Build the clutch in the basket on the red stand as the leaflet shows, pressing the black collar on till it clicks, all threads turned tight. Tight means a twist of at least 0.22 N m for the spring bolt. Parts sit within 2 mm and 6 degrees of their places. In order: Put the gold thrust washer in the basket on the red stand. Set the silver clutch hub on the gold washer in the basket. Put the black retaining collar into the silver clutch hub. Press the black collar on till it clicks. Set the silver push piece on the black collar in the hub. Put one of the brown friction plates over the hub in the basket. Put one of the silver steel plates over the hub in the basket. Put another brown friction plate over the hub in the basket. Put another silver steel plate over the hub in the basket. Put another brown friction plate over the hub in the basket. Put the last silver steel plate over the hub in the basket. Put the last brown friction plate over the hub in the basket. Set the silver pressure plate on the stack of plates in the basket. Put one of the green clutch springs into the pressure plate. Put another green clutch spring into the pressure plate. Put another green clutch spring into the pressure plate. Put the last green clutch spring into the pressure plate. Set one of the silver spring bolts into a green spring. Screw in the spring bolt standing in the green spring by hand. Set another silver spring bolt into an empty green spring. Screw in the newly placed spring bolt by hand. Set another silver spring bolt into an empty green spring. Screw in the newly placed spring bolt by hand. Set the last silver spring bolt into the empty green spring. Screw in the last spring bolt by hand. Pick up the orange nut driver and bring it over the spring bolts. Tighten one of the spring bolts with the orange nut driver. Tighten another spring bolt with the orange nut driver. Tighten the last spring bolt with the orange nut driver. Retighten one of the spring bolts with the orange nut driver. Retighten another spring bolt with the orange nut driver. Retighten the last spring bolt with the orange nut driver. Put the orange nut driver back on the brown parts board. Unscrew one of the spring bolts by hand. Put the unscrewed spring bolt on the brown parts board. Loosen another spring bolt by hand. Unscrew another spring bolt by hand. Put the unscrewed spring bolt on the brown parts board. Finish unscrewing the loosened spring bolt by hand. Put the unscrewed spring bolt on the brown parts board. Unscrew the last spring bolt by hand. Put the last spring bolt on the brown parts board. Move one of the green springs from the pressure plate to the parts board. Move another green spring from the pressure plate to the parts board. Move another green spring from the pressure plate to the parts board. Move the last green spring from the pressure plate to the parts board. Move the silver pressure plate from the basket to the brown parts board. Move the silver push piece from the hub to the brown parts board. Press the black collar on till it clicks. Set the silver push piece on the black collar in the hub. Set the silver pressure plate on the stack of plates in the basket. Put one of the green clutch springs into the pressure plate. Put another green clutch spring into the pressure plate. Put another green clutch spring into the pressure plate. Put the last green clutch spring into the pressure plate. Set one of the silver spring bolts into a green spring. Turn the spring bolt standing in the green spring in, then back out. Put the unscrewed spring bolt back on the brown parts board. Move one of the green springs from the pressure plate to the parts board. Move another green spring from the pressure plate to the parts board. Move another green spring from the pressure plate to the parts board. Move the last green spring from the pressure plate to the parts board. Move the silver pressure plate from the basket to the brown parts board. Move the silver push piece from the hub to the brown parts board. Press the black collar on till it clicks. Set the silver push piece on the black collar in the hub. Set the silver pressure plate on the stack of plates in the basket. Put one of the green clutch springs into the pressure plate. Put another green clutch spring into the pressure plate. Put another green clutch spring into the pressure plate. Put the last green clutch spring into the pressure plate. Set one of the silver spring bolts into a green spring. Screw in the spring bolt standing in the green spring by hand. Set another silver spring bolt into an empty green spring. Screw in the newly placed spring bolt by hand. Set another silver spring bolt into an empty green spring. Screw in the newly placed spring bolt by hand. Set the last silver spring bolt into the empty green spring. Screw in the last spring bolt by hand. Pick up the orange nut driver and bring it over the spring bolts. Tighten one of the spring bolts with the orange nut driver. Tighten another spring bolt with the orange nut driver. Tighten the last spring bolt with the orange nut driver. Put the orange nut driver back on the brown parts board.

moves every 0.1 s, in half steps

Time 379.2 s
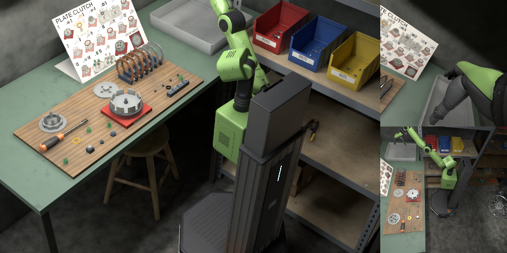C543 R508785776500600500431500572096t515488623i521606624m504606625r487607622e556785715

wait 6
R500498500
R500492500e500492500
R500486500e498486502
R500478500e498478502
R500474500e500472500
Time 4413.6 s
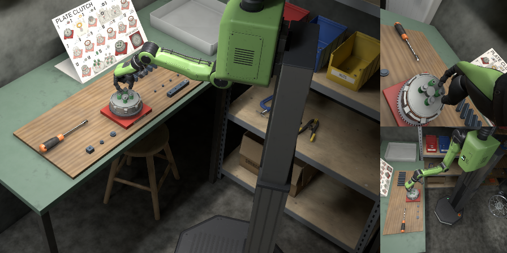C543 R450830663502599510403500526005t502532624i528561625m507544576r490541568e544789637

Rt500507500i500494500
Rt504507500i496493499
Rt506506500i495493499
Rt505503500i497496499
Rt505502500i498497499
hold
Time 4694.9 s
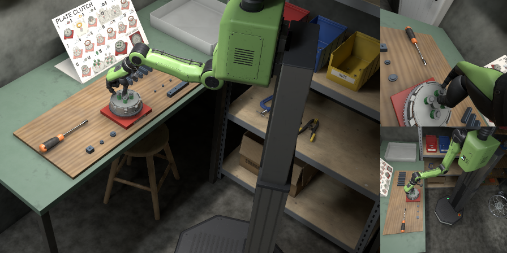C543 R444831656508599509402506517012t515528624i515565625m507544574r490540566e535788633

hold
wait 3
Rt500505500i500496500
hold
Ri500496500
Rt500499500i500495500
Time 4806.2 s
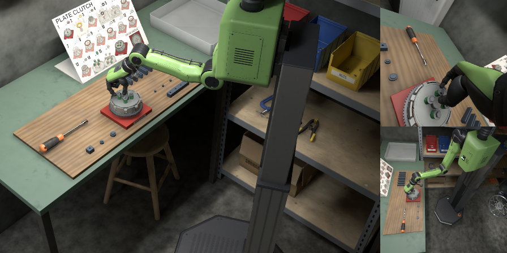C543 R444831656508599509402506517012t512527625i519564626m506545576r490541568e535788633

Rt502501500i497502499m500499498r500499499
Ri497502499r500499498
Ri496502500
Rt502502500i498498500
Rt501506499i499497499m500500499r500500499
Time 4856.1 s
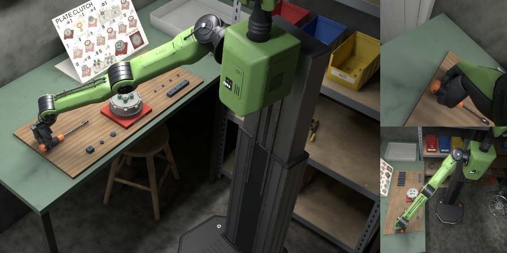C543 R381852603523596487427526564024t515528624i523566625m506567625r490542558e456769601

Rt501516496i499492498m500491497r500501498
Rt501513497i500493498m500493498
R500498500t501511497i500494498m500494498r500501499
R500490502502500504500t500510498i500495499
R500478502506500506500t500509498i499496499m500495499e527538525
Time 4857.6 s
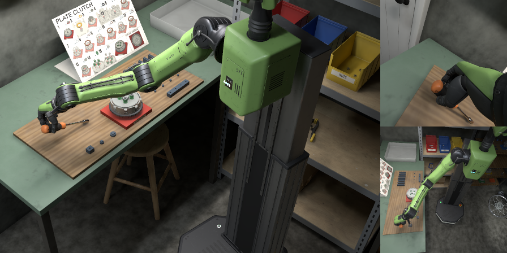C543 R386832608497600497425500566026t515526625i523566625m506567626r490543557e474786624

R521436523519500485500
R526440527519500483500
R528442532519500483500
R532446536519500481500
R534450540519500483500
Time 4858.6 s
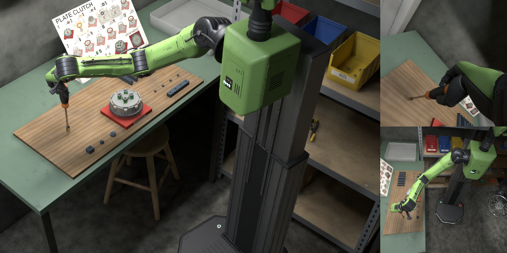C543 R398802622516595525423497563024t515527625i524565626m506566626r490542557e470777633

R498456498510478497500
R496472498510476495500
R494482498510474493500
R494484498512474493500
R494486498512474493500
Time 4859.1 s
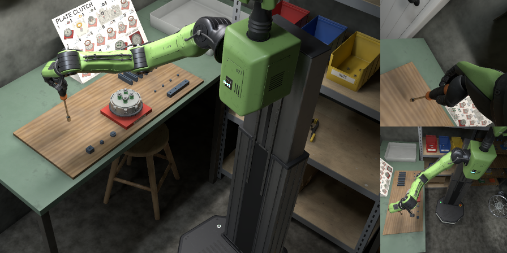C543 R396795622514592537410496544024t515527625i524565626m506566626r490542557e469775635

R496486498512474493500
R496486498512474493500
R494486498512476495500
R494486498512476495500
R496486498514476495500
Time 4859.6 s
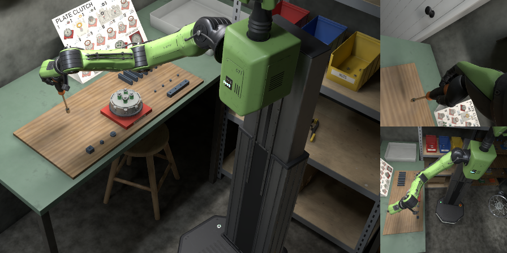C543 R395792622509587549403497522024t515527625i524565626m506566626r490542557e469774636

R496488498514476493500
R496490500514478493500
R496492500512482495500
R498494500508488498500
R500498500504494498500
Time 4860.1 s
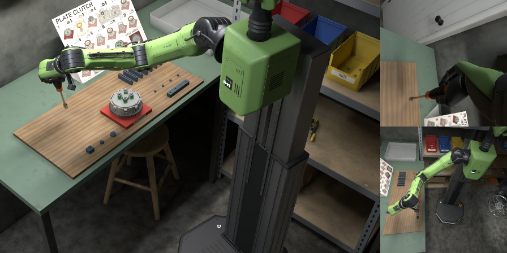C543 R394790623504581558400500507024t515527625i524565626m506566626r490542557e470774638

hold
hold
hold
hold
hold
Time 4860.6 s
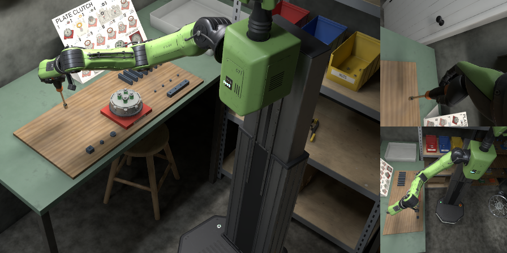C543 R394790623504581558400500506024t515527625i524565626m506566626r490542557e470774638

hold
Rt500512497i500496499m500493497
R502498498500498500500t501517495i499494498m500491496
R507496486500496500500r500501499
R514492469498492500500t501517495i499493498m499489496
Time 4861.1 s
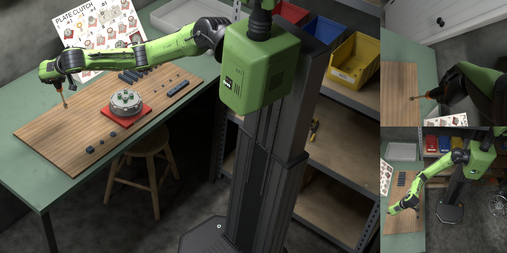C543 R394790621503581558400500504023t516528625i524565625m507566625r490543556e470774637

R525488445496484502500i499492498
R536484424494476502500
R547482409492472502500
R551478403490470501500
R555478401490468501500
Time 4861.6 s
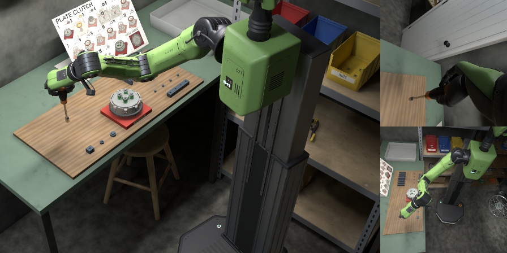C543 R404785600489585551402498482022t516527625i524564625m506566626r490543556e472780631

R555478403488468503500
R559478405488466503500
R561476406488466503500
R563476406486466501500
R563476406486466503500
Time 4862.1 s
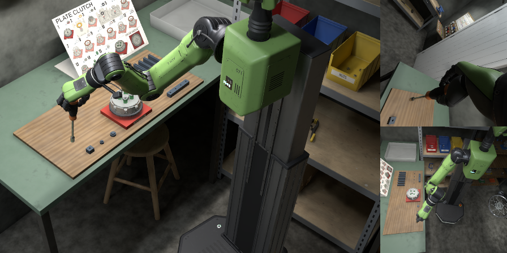C543 R419780576473589536412492454022t516527625i524564625m506566626r490543556e476789616

R565476408486466503500
R565476410484466503500
R567474412484466503500
R567474412484464503500
R566476418486466503500
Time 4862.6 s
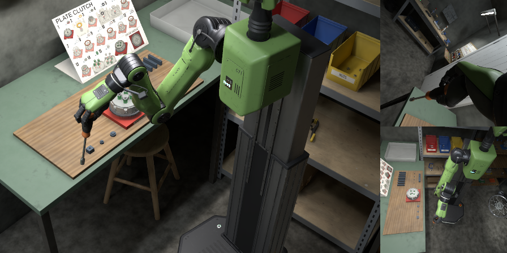C543 R435773552462592513431482430022t516527625i524564625m506566626r490543556e485796595

R560478427488470501500
R547482445490478501500
R530488464492486500500
R515494483496492500500
hold
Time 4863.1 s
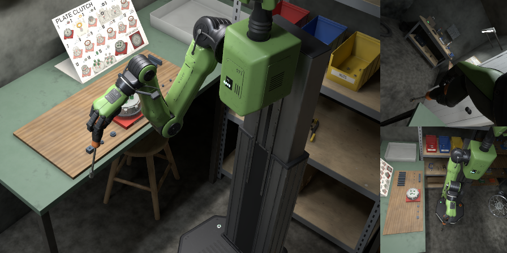C543 R444770542461592502442476422022t516527625i524564625m506566626r490543556e493797580

hold
hold
R500494498
R500482500e500484500
R500466500e502466502
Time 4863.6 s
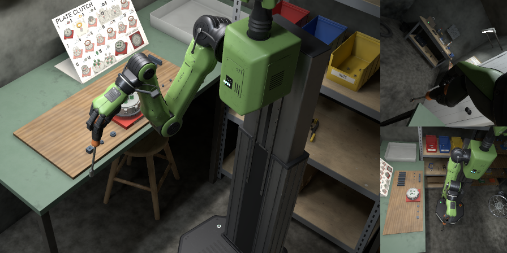C543 R443768542461592501442477422022t516527625i524564625m506566626r490543556e492796579

R500452500e500454502
R502444500e494450494
R502442500e492448492
R500448500e496452498
R500458500e504458504
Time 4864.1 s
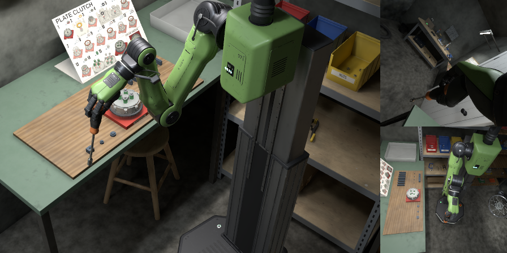C543 R444754542461592501442476422022t516527625i524564625m506566626r490543556e491783579

R500470500e513466511
Re511484509
hold
hold
hold
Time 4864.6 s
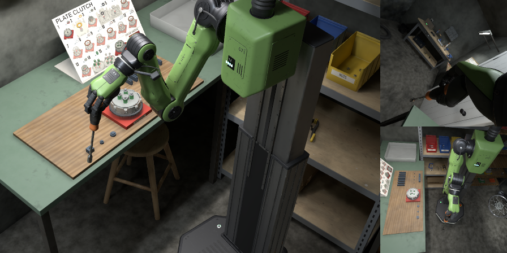C543 R444752542461592501442476422022t516527625i524564625m506566626r490543556e493779580

hold
B500500501
B500500506
B500500514
R500498500 B500500524
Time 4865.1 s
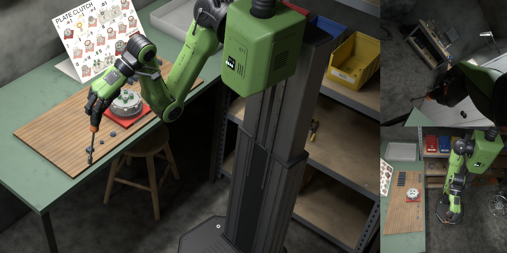C543 R445752539461592500444476421022t516527625i524564625m506566626r490543556e493779579

R500498498t500517495i499493498 B500500534
B500500544
B500500552
R502500498 B500500559
B500500566
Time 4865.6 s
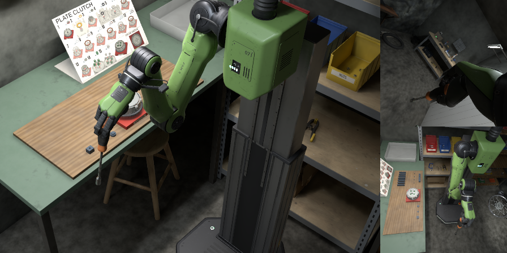C543 R454752518461592493459476412022t515527625i524564625m506566626r490543556e494779567

B500500573
R502498498 B500500577
B500500581
B500500584
B500500586
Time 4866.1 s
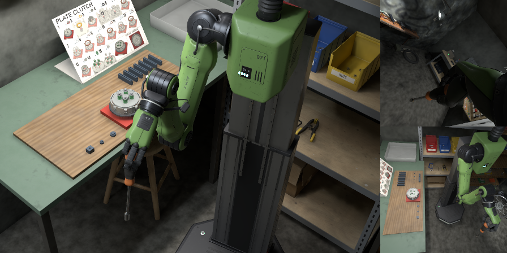C543 R476752487465592483485477404022t515527625i524564625m506566626r490543556e501779546

B500500587
B500500586
R502498500498500500500 B500500584
B500500581
B500500577
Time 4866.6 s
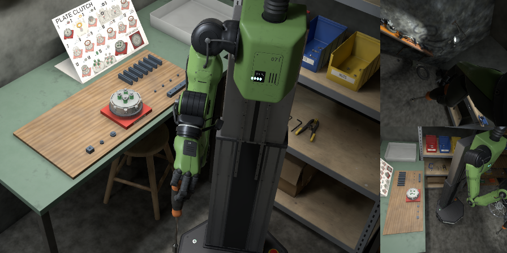C543 R507752464472592473514476404022t515527625i524564625m506566626r490543556e514779528

R500500502 B500500571
B500500565
B500500559
B500500551
B500500543
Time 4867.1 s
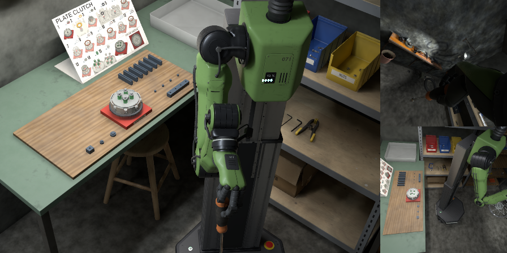C543 R533752454478592467535476409022t515527625i524564625m506566626r490543556e527779517

R498498502 B500500533
B500500523
R498498502500500500500 B500500513
B503500505
B514500501
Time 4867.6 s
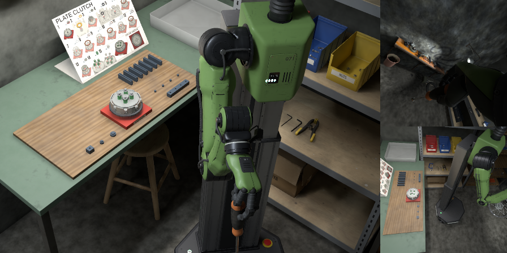C543 R541751452480592466540476412022t515527625i524564625m506566626r490543556e532779514

R500500498 B529500500
B540500500
B540500500
B529500500
hold
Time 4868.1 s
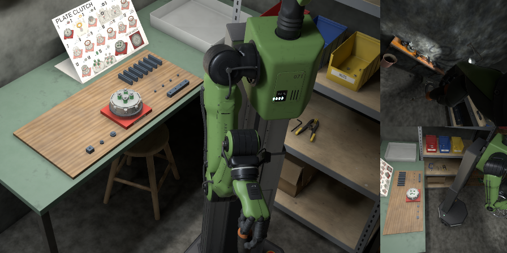C543 R544753432480592467540477411022t515527625i524564625m506566626r490543556e534779497

B502500496
B499500490
B499500483
B500500477
R499504488 B500500471
